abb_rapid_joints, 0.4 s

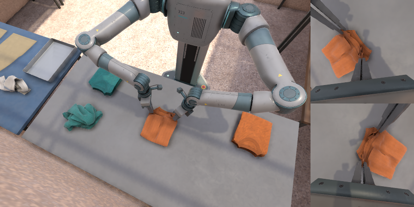R joints 85 33 -102 115 72 -67 -26, 555 -73 42, 14 19 -97, 91 36 20, 7. L joints 91 35 -112 120 68 -57 -25, 548 85 46, 19 -25 -95, -87 41 -28, 3. Torso joints 694. Base. Camera 863 145 979, -35 -21 -91, -39 92 -6
T_ROB_R: MoveAbsJ [84.8,32.8,-101.9,115.1,71.8,-67.0,-26.1], vmax, fine, tool0;
T_ROB_R: g_MoveTo 7.0;
T_ROB_L: MoveAbsJ [91.5,35.3,-111.6,119.6,68.3,-56.8,-25.2], vmax, fine, tool0;
T_ROB_L: g_MoveTo 2.6;
Set_torso [693.9];
Set_base [0.0,0.0,0.0];

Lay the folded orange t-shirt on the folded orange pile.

T_ROB_R: MoveAbsJ [84.2,32.7,-102.6,116.1,68.7,-67.0,-25.1], vmax, fine, tool0;
T_ROB_R: g_MoveTo 7.7;
T_ROB_L: MoveAbsJ [91.4,34.2,-112.4,119.7,67.7,-58.1,-25.4], vmax, fine, tool0;
T_ROB_L: g_MoveTo 0.0;
